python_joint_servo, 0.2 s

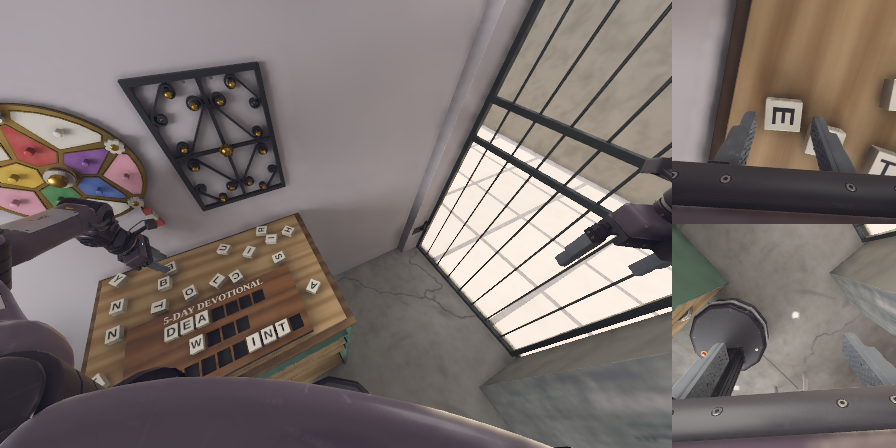R joints -5 132 3 111 -69 37 121, 403 -417 380, 0 0 -100, 0 -100 0, 110. L joints 77 70 -118 46 -48 34 -147, 420 645 67, 14 -15 -98, -71 -71 0, 52. Torso joints 798. Base. Camera 131 13 725, 64 10 -76, 16 -99 0
right.servo_j([-0.083, 2.303, 0.044, 1.930, -1.208, 0.651, 2.103])
right.gripper.move(0.110)
left.servo_j([1.338, 1.227, -2.063, 0.806, -0.842, 0.585, -2.573])
left.gripper.move(0.052)
torso.move(0.798)
base.move(0.000, 0.000, 0.000)

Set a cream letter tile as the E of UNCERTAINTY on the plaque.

right.servo_j([-0.081, 2.303, 0.043, 1.932, -1.208, 0.651, 2.103])
left.servo_j([1.340, 1.239, -2.056, 0.824, -0.837, 0.575, -2.571])
